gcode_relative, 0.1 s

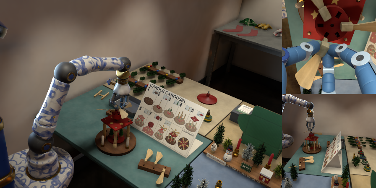R 517 -71 1007, 0 -1 -100, 90 -44 0, 7, tips 0 -23 146, 6 2 147, -5 2 147. Base. Camera -565 -992 1937, 69 51 -51, 63 -77 9

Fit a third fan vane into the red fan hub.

G91 G1 X0.4 Y0.1 Z-3.4 A0.1 B0.0 C0.1 S6.5
